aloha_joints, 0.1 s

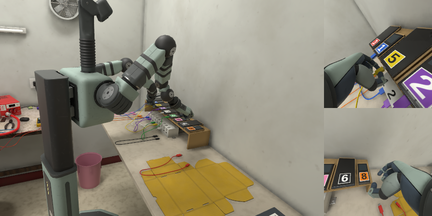R joints 141 10 24 125 44 22 71, 524 -198 202, 40 29 -87, 57 -82 -1, 14, tips 14 21 91, 14 59 92, 6 36 62, -8 33 55. L joints 108 -9 10 65 47 -14 64, 657 241 106, 28 -1 -96, -29 -95 -7, 2, tips 15 -28 90, 15 -48 92, 5 -38 53, -8 -36 47. Torso joints 752. Base. Camera -349 -921 647, 65 68 -33, 74 -67 8
[1.888, -0.152, 0.167, 1.129, 0.814, -0.244, 1.112, 0.03, 0.015, -0.028, 0.090, 0.015, -0.048, 0.092, 0.005, -0.038, 0.053, -0.008, -0.036, 0.047, 2.461, 0.169, 0.427, 2.176, 0.776, 0.377, 1.246, 0.18, 0.014, 0.021, 0.091, 0.014, 0.059, 0.092, 0.006, 0.036, 0.062, -0.008, 0.033, 0.055, 0.752, 0.000, 0.000, 0.000]

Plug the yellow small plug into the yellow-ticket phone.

[1.867, -0.164, 0.160, 1.082, 0.827, -0.274, 1.110, 0.00, 0.018, -0.044, 0.081, 0.018, -0.033, 0.082, 0.005, -0.038, 0.054, -0.008, -0.036, 0.047, 2.459, 0.169, 0.426, 2.173, 0.774, 0.377, 1.243, 0.17, 0.014, 0.020, 0.091, 0.014, 0.059, 0.092, 0.006, 0.036, 0.061, -0.008, 0.033, 0.055, 0.752, 0.000, 0.000, 0.000]
